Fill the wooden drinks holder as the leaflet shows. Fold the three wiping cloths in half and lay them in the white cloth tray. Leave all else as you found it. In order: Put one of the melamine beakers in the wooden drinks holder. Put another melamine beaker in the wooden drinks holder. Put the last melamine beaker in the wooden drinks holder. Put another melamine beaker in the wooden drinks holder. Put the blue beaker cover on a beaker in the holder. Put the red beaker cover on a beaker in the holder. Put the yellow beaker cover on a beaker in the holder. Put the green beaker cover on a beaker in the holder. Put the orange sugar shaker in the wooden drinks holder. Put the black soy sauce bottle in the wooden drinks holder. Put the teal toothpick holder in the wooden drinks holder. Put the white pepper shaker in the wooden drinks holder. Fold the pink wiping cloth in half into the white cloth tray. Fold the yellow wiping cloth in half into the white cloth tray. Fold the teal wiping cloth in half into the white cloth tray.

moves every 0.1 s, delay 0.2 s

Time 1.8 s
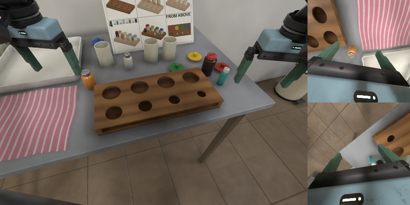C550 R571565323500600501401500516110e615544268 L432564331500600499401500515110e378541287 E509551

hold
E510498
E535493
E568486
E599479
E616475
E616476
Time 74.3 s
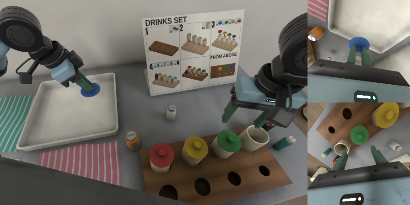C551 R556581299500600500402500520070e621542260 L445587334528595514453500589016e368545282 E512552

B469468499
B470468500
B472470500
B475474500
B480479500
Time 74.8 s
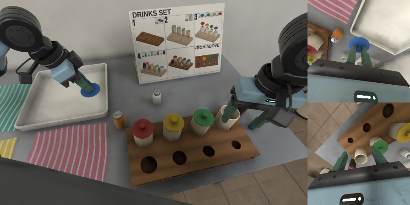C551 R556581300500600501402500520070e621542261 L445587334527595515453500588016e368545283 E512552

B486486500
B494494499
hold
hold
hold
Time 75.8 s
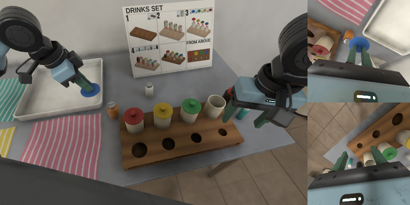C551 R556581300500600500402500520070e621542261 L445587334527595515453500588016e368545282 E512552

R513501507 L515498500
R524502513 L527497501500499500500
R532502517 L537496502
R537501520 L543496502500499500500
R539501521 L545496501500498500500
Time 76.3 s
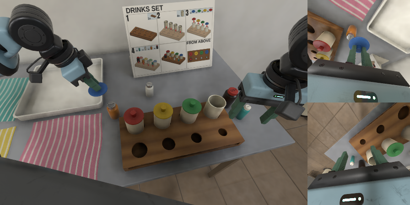C551 R567581306500600500402500520070e624542257 L458586335527595515452500588016e375546290 E512552

R540502521500500500500 L545495501e534498528
R539502521 L545495501500499500500e536496526
R539502522 L545495501500499500500e538497524
R538502521 L544496500e538498521
R532502517 L544498498500499500500e540498519
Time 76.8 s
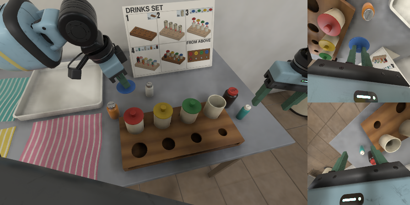C551 R587582316500600500402500520070e627543252 L480583336527595515450500587016e394545305 E512552

R524501514 L545499496e539498516
R514500510 L545499495
R507500507 L545499494
R503500506 L545500494
R502500505 L544500494
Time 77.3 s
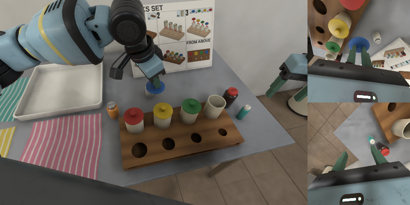C551 R599583323500600500402500520070e627542253 L505583334526595515449500586016e416544314 E512552

R502500505 L544500494
R503500505 L545500494e542495502
R503500504 L545500494e542495499
R503500504 L544499494e542496497
R502500505 L544500494e542495495
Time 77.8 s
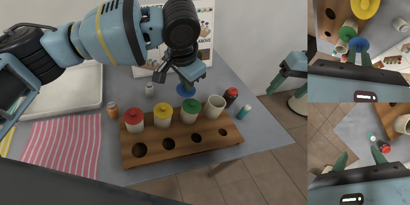C551 R600583326500600500402500520070e626542255 L530583331526595515450500586016e440543316 E512552

R502500505 L543502494e542498492
R502499505 L537505495501500499500e535501491
R502500504 L528511496
R502501502 L516514498
R501500502 L506512499
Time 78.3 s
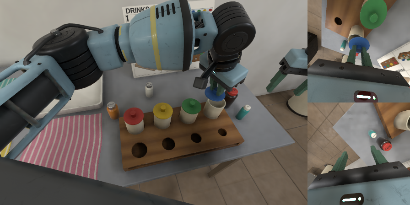C551 R601583329500600500402500520070e624542256 L551586328527595515449500586016e461543312 E512552

L501507500
hold
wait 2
L501501500
L501503500
L501504500
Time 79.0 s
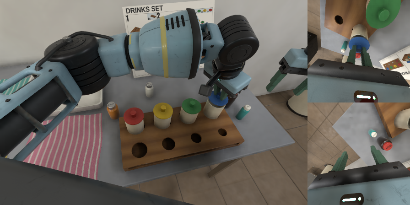C551 R602583329500600500402500520070e624542257 L553589328527595516449500586016e462545311 E512552

L501505500
L500505500500500501500
L500505500
L500505500
L500505500
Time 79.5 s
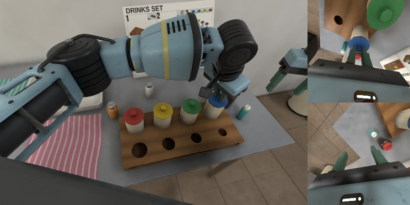C551 R602583329500600500402500520070e624542257 L553592328526595515449500586016e463546311 E512552

L500505500
L500505500
L500500500
hold
hold
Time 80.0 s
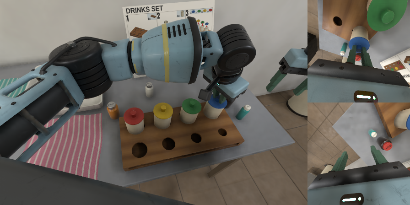C551 R602583329500600500402500520070e624542257 L553593328527595516449500586016e463547311 E512552

hold
hold
hold
L499500501500500500524
hold
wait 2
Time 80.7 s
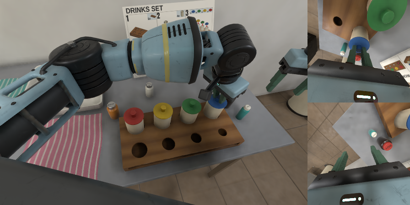C551 R602583329500600500402500520070e624542257 L553593328526595515449500586025e463547311 E512552

hold
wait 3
L499493499
R499500501 L496486498
R497500502500499500500 L488481498500499500500
R496500502 L479479499499497501504
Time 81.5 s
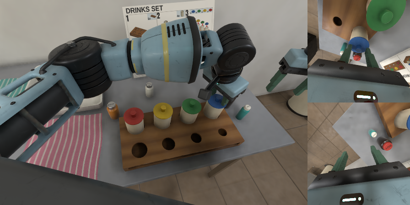C551 R602583329500600500402500520070e624542257 L553591327526595516449500586040e462546311 E512552

R496500502500499500500 L467485501498495502500
R496500503500499500500 L458493503497493503507
R496500503500499500500 L453499505497492504500e464497507
R496499503500499500500 L452501505497492504503e463498505
R496500502500499500500 L452501504496492504500e464499504
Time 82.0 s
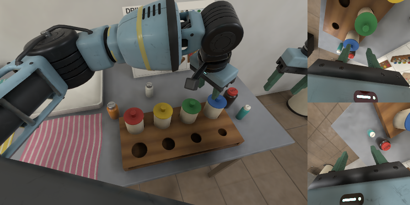C551 R599583331500600500402500518070e623542258 L533584328521597515441500581047e447543315 E512552

R496501502500499500500 L452501504496492504503e463500502
R496500503500499500500 L452501505496492504500e464500500
R496498503500498500500 L452500505496491504503
R494501503 L452501504496492504500
R491501505500498500500 L452501504496492504503
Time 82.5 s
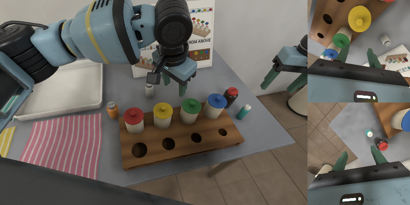C551 R597582332500600500401500517070e622542260 L510584330513599512430501572056e426543315 E512552

R484501510500497500500 L452502504496492504500
R477502514500496500500 L452503503496491503500
R471503518500495500500 L453507500496491503500e464500488
R468504519500495500500 L454510498496491503500
R470507518500495500500 L456513496496491502500
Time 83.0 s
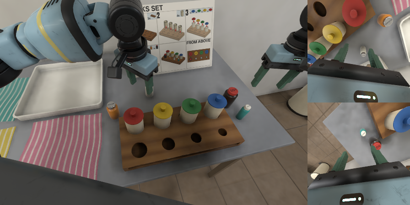C551 R589583337500600500401500511070e614542267 L483585332505600506419500559059e405544311 E512552

R474512516500496500500 L458517495497491502503
R483519511500497500500 L467521496498493502500
R491525505 L477525497498495501500
R497523502e499509499 L488523498
R499515501e501504498 L497517500
